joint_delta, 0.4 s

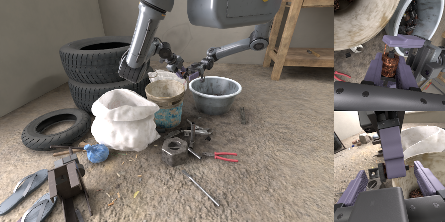R joints 18 33 -45 79 -63 32 3, 341 -33 381, -17 97 -16, 98 16 -7, 94. L joints 16 22 -40 105 -71 -36 -47, 353 -27 389, 4 -60 -80, 19 -78 60, 29. Torso joints 11. Base. Camera -543 572 777, 76 -40 -52, -49 -87 -4

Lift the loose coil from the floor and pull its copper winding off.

R502497497498497498501460 L501498500499501505496471 B500500500
